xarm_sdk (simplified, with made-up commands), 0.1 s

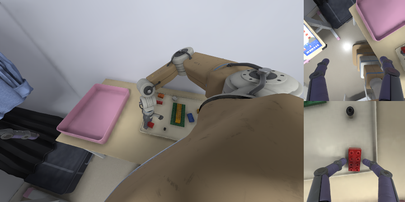R 304 -259 771, 0 0 -100, -34 94 0, 40, tips 0 -28 146, 0 28 146. L 400 195 1090, 0 0 -100, 0 -100 0, 126, tips 0 75 146, 0 -74 147. Base. Head -45 51. Camera 74 -55 1389, 44 -44 -78, -71 -71 0
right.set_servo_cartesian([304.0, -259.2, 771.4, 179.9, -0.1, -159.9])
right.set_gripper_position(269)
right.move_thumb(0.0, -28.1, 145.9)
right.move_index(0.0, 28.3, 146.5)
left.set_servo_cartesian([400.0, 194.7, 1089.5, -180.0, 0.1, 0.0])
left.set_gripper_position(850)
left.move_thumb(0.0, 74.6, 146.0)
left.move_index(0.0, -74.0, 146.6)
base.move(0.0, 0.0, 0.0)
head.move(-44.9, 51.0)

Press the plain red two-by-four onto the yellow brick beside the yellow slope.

right.set_servo_cartesian([304.7, -258.9, 767.8, 179.9, 0.1, -159.9])
right.set_gripper_position(214)
right.move_thumb(0.0, -23.3, 145.9)
right.move_index(0.0, 23.4, 146.5)
left.set_servo_cartesian([399.9, 194.9, 1089.5, -179.9, 0.2, 0.0])
